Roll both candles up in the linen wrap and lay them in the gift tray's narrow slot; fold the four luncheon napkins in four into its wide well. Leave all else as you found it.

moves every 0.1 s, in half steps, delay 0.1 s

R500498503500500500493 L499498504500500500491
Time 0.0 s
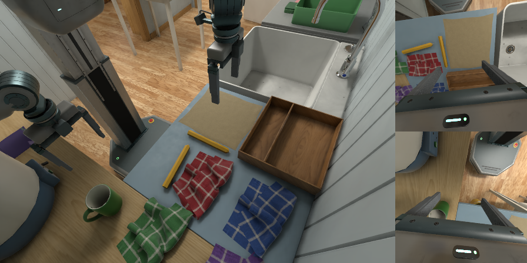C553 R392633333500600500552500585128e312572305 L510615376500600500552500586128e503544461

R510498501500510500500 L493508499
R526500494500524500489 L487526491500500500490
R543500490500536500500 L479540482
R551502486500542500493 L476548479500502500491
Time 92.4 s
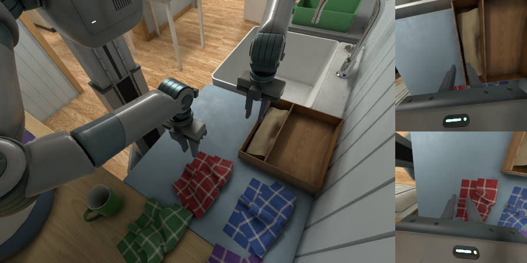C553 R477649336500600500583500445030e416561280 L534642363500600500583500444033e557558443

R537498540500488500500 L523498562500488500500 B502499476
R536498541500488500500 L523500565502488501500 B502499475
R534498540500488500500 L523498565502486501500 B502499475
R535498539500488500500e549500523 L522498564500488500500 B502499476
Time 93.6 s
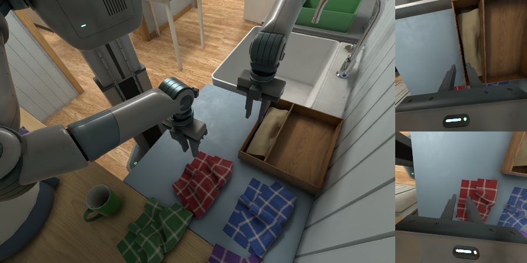C553 R477649337500600500584500445030e411562287 L534642363500600500583500444033e566555440

R520498525500492500500 L513498540500492500500 B501500485
R517498523498492499500 L512498535 B501499488
R514500517 L509498529500494500500 B501499490
R512498513500496500500 L506498524 B501499491
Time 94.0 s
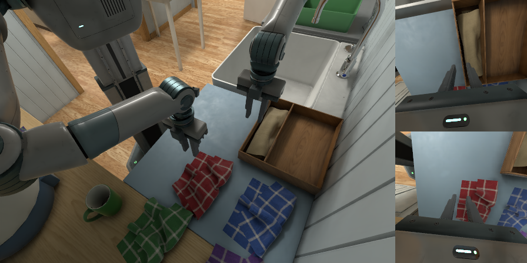C553 R477649337500600500584500445030e410562289 L534642364500600500583500444033e567554440

R509498511500496500500 L504496520501496498500 B501500492
R506498508 L503498515 B501500494
R503498508 L501498511500498500500
L502498507500498500500
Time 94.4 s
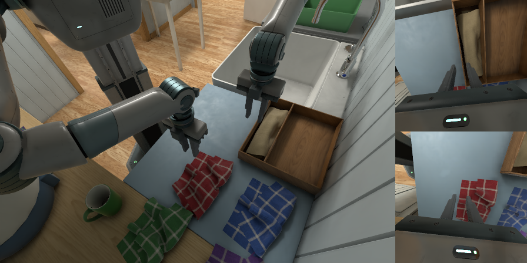C553 R477649337500600500584500445030e410563289 L534642364500600500583500444033e568554440

hold
hold
L497498500
hold
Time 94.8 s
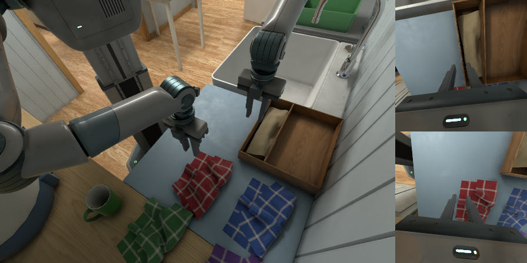C553 R478649337500600500584500445030e410563289 L535642364500600500583500445033e568554440

hold
hold
R491504489500500500497 L471506494
R483510477500500500495 L445514487500500500497
R476516466 L423520479
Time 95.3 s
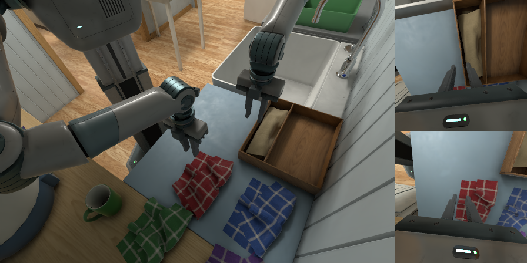C553 R477650336500600500584500445025e409563289 L531643364500600500584500445033e567555438

R473518461 L417522476
R473518461 L417522476
R475516465500500500496 L419524478500500500496
R476516466 L418524479
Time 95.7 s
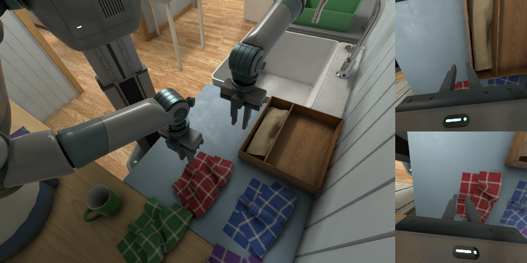C553 R473653329500600500584500445021e403563286 L518647360500600500584500445026e564561428

R476516466 L419522478
R475518462 L416522478e473532437
R475518462500502500496 L417522476500502500496
R475516462 L417522476
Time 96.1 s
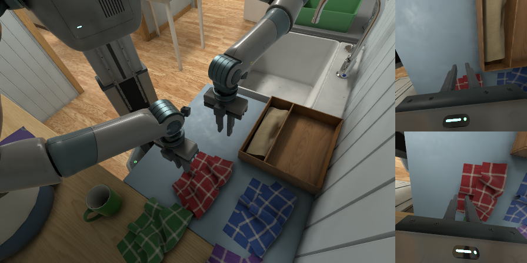C553 R469656323500600500584500445017e398564284 L504651356500600500583500445022e559567418

R475516462 L419524478
R476516463 L418524479
R476516466 L422522480
R483510477 L446514486
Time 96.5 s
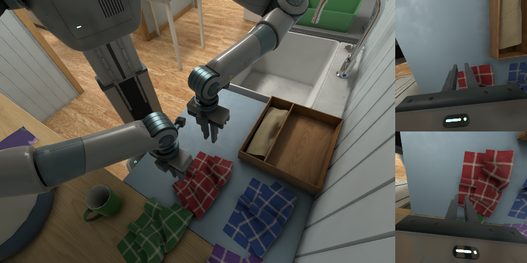C553 R465659317499600500583501445017e393565283 L491655352500600500583500444022e553574408

L471506494499500502497
R497500497
hold
hold
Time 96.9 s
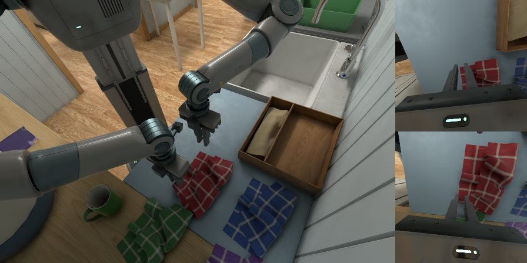C553 R464660315500600500583500445017e391565283 L488656351500600500583500444019e551576406

hold
hold
hold
hold
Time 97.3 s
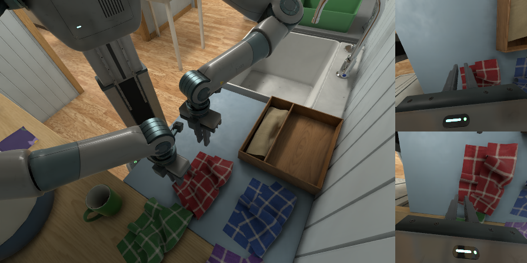C553 R464660315499600500583500445017e391565283 L488656351500600500583500444019e551576406

hold
R497498500 L497498500
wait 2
R497506500
R496514502
R497520503
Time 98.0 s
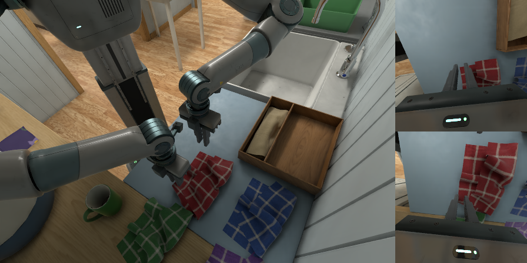C553 R464661315499600500583500445017e391565283 L487656351500600500583500444019e551576406

R497522503
R499522502
R499522502
R500520500
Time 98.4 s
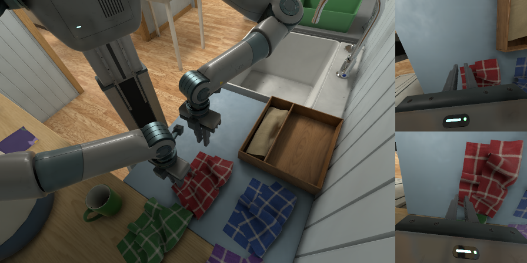C553 R464665315499600500583501445017e391568284 L487656351500600500583500444019e551576406

R497520500
R497514500
R497506500500500497497
R499502502500500497496
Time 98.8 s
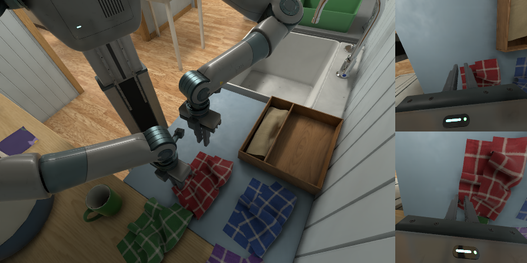C553 R464668315500600500583500445017e391569284 L487656351500600500583500444019e551576406

hold
R499502502500500500503
hold
hold
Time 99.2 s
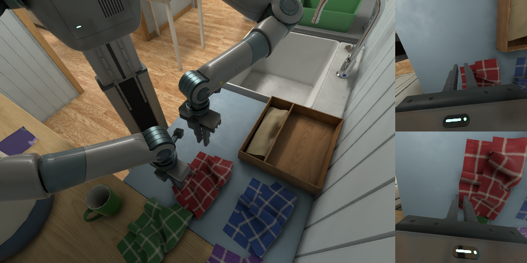C553 R464668315501600500583500445016e391569284 L487656351500600500583500444019e551576406

hold
hold
R497502503500500500494
hold
hold
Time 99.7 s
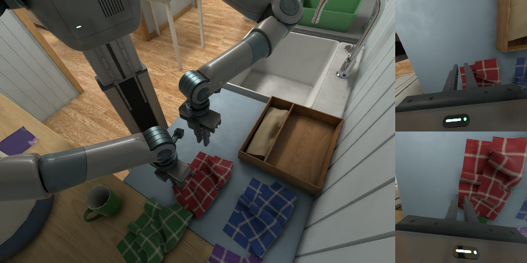C553 R464668315500600500583500445011e391569284 L487656351500600500583500444019e551576406

hold
R499502502500502500497
hold
hold
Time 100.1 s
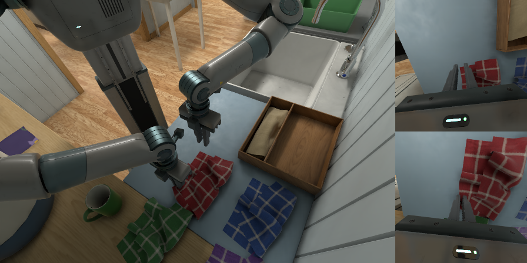C553 R464668315500600500583500444007e391569284 L487656351500600500583500444019e551576406

R496502502500500500500
R496502502500500500497
hold
R497502503500500500505
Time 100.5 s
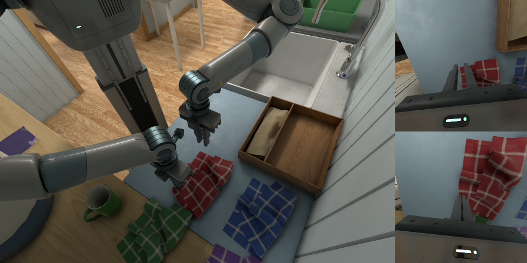C553 R464668315500600500583500444002e391569284 L487656351500600500583500444019e551576406

hold
hold
R499498502
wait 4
R499500502
R499502502500500500497
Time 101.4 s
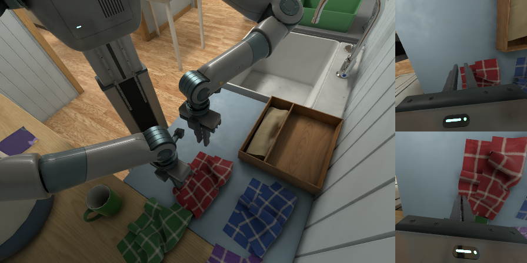C553 R464668315500600500583500444004e391569284 L487656351500600500583500444019e551576406

hold
hold
hold
hold
R499502502500500500504
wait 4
R499498502504500495500
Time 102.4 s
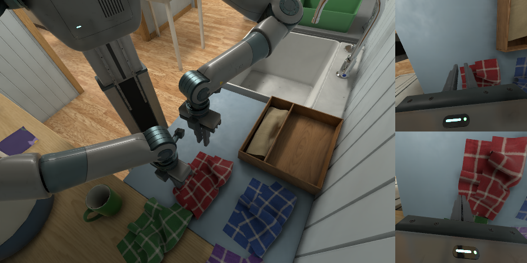C553 R464668315500600500583500444001e391569284 L487656351500600500583500444019e551576406

R497496500508500494500
R497492500512500492500
R497488500512500492500
R497486500512500492500
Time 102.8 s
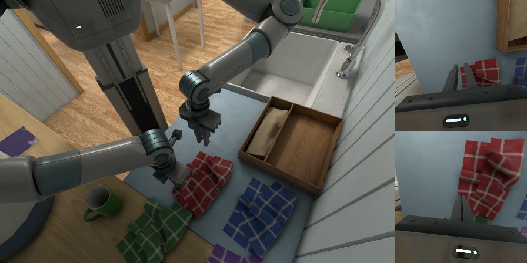C553 R464667315504600505583500444001e387569283 L487656351500600500583500444019e551576406

R497488500512500492500
R500488500514500493500
R500488500512500492500
R498490499510500495500
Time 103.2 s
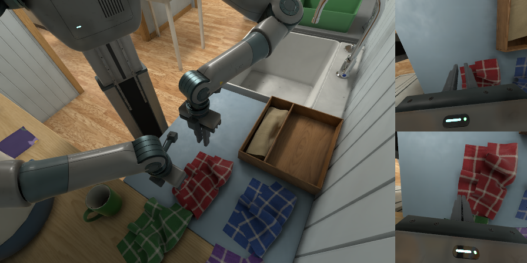C553 R464665315508599513583500444001e383569282 L487656351500600500583500444019e551576406

hold
hold
hold
hold
L492506488
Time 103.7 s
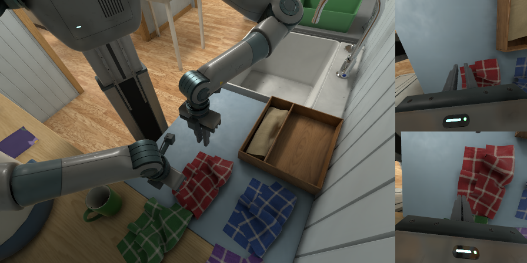C553 R464664314509598515583501445001e381569282 L487656351500600500583500444019e551576406

L486514477
L481520470
L482522469500500500497
L484522476
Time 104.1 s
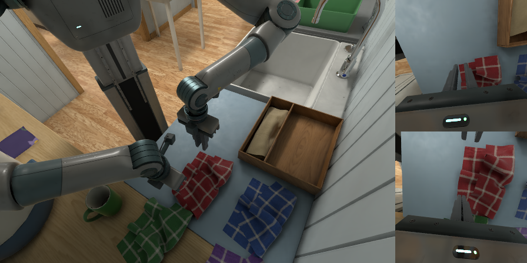C553 R464664314509598515583501444001e381569282 L485659346500600500583501444018e548578402

L489522482498500499500
L492522491
L495522496
L497522497
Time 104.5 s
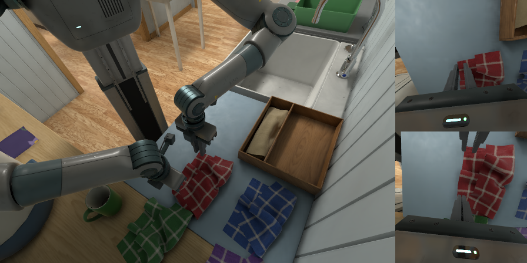C553 R464664314509598515583501445001e381569282 L484663344500600500583500444016e545580400

L498522499
L497520500
L499518502
L499512502
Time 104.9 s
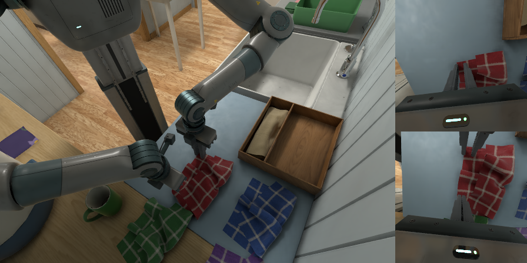C553 R464664314509598515583501445001e381569282 L484667343500600500583500444016e544582400

L499506502
hold
hold
L499502502500500500494
hold
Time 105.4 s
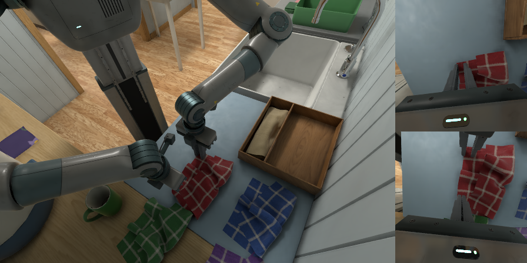C553 R464664314509598515583501445001e381569282 L484668343500600500583500444012e544582400

L499502502500500500495
hold
L499502502500500500497
hold
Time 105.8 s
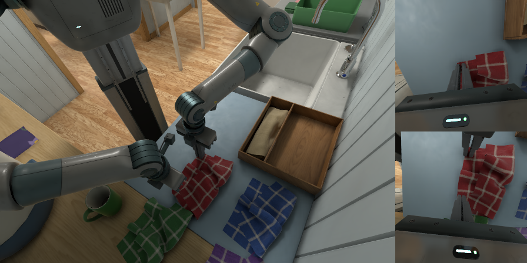C553 R464664314509598515583501445001e381569282 L483668343500600500583500444000e544582400

hold
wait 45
L499502502500500500520
hold
hold
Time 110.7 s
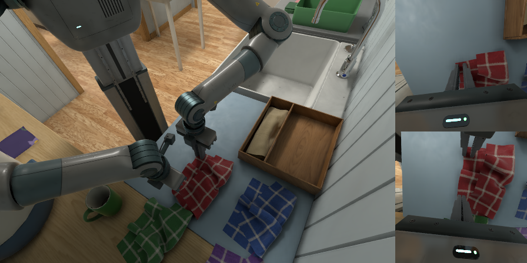C553 R464664314509598515583501445001e381569282 L484668343500600500583500444019e544582400

hold
hold
hold
L497502503500500500495
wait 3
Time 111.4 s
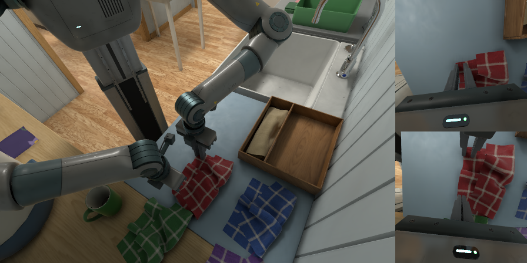C553 R464664314509598515583501445001e381569282 L484668343500600500583500444015e544582400

L499502504500500500496
hold
hold
hold
L500502503500500500497
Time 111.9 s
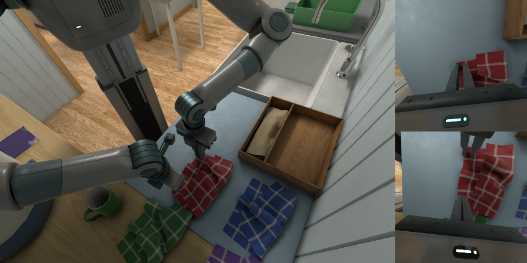C553 R464664314509598515583501444001e381569282 L483668343500600500583500444011e544582400

hold
hold
hold
L500502503500500500497
hold
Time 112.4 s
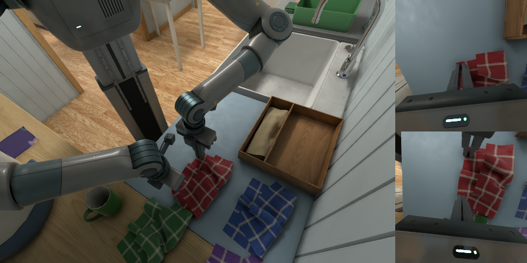C553 R464664314509598515583501445001e381569282 L483668343500600500583500444000e544582400

L499502502500500500507
hold
hold
hold
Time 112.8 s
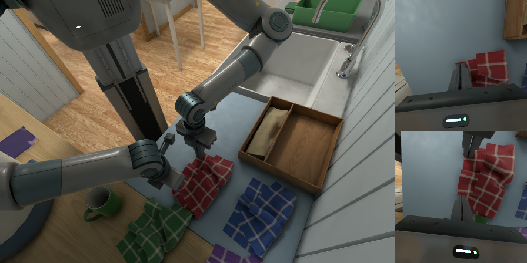C553 R464664314509598515583501445001e381569282 L483668343500600500583500444003e544582400

L500502503500500500497
hold
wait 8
L499496502
L499490502500500500510
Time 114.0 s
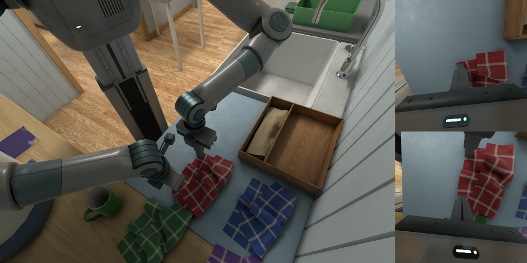C553 R464664314509598515583501445001e381569282 L484668343500600500583500444000e544582400

L501488498
L503488497500500500511
L505492497
L507496495500500500510
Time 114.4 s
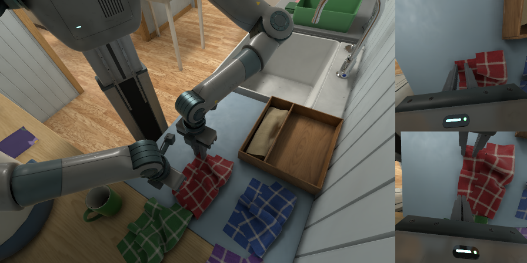C553 R464664314509598515583501445001e381569282 L484666343500600500583500444020e545581400

L508496494
L507498495
L503500497
L500504500
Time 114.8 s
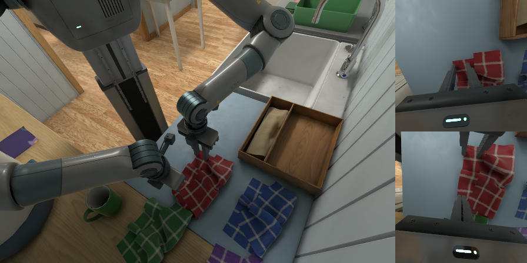C553 R464664314509598515583501445001e381569282 L485666342500600500583500444030e545581400

L499508502
L499512502
hold
hold
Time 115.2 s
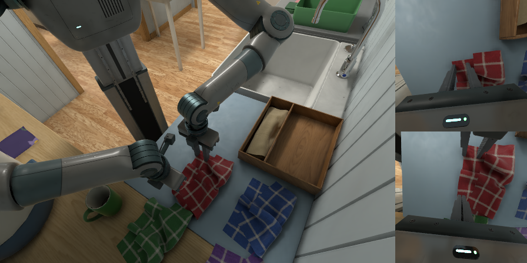C553 R464664314509598515583501444001e381569282 L485668341500600500583500444030e544582400

hold
hold
L499502502500500500494
hold
hold
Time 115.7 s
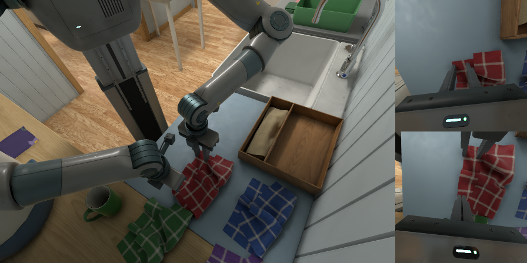C553 R464664314509598515583501445001e381569282 L485668341500600500583500444025e544582400

hold
L500502503500500500496
hold
hold
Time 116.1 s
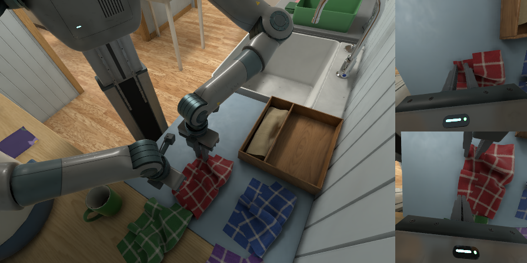C553 R464664314509598515583501445001e381569282 L485668341500600500583500444021e544582400

hold
L497502503500500500495
hold
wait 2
L499502504501500498496
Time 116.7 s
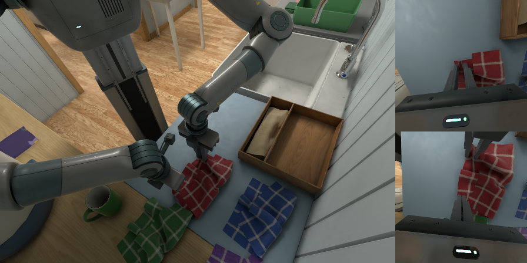C553 R464664314509598515583501445001e381569282 L485668341500600500583500444016e544582400

hold
hold
hold
L500502503500500500497
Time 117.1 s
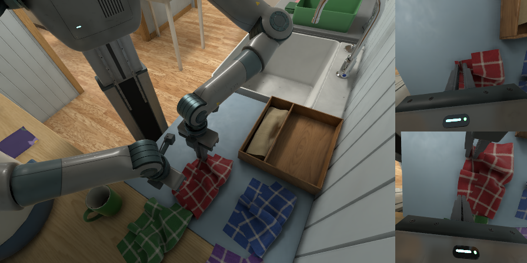C553 R464664314509598515583501445001e381569282 L485668341500600500583500444012e544582399

L500502503500500500497
L500502503500500500497
hold
L499502502500500500497
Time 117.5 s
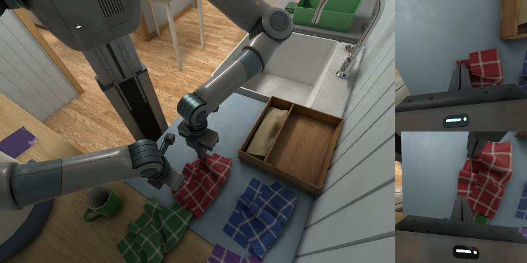C553 R464664314509598515583501445001e381569282 L485668341500600500583500444002e544582399

hold
hold
L500502503500500500504
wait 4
R499490504496500502500 L499492510
R498482506490500505500 L501484517
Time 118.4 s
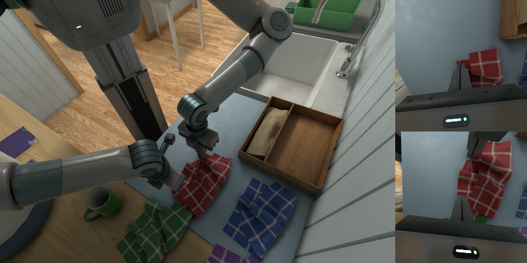C553 R464664314509598515583501444001e381569282 L485668341500600500583500444002e544582400

R496472507486500507500 L502474523
R495468506486500507500 L500468524
R493466508488500508500 L499466523
R492464506488500508500 L497464521
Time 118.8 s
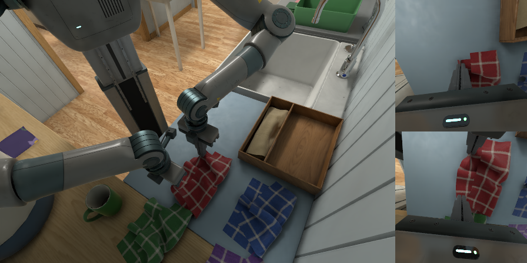C553 R463660315506600508583500444001e384565281 L486664345500600500583500444002e547580402

R490462505488500508500 L496462520e514478502
R489460504488500508500 L496460520
R488456505492500506500 L495456522
R486452507 L493454523
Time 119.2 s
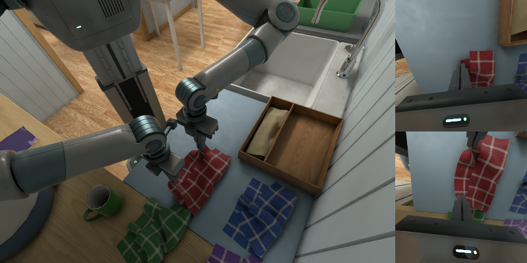C553 R462654316501600501583499444001e388561280 L485658348500600500583500444002e549576403

R485448508 L490450523
R482446508 L488446524
R481444510 L485442524
R479442509 L485440524
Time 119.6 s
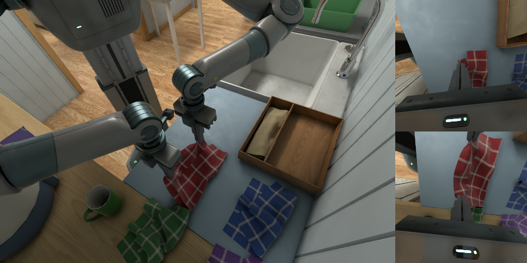C553 R460646317500600500583500444001e386556279 L484649352500600500583500444002e551573403

R479440509 L486440522
R481438510e491460489 L486440522
R481438510 L484440518
R481440510 L486440517
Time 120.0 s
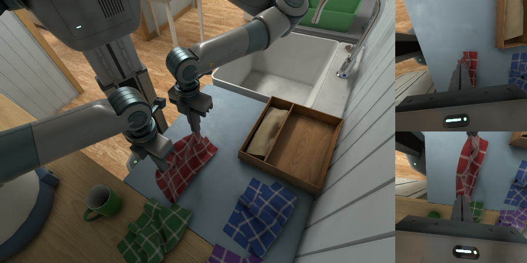C553 R457635318501600500583500444001e384550277 L482639355500600500583500444002e552569402

R482442508 L485442514
R484444510 L485442511
R487444510 L485444511
R487444510 L485446511
